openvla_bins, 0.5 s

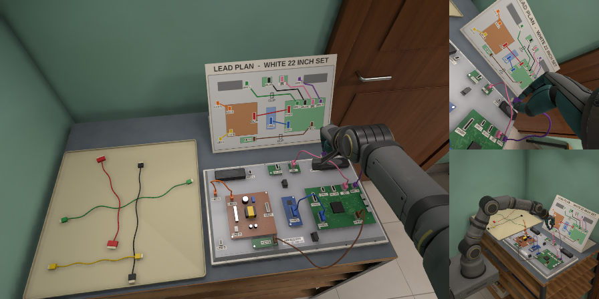R 256 5 664, 18 54 82, -8 -83 56, 2, tips 13 28 104, 13 49 105, 5 38 53. Base. Camera 1601, 0 -59 -81

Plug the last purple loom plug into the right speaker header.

169 96 167 137 183 87 0 128 128 128 128 128 128 128 128 128 128 128 128
